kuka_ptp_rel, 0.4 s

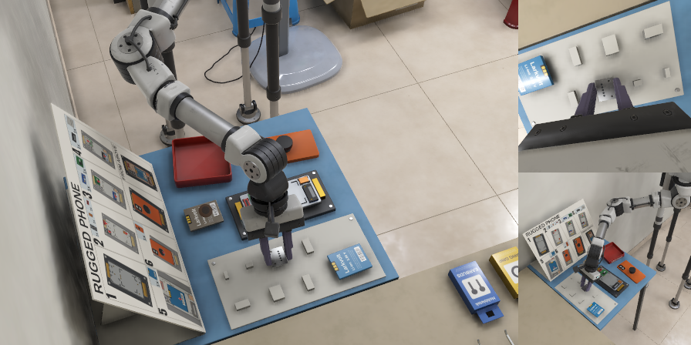R joints 54 79 -90 84 -113 72 36, 885 -117 27, 36 -1 -93, -6 -100 -1, 31. Torso joints 619. Camera 1444 -333 1126, -56 18 -81, 34 94 -2

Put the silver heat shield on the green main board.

PTP_REL {A1 0.49, A2 1.41, A3 1.08, A4 1.23, A5 1.22, A6 1.48, A7 0.22}
GRIP(27.1)
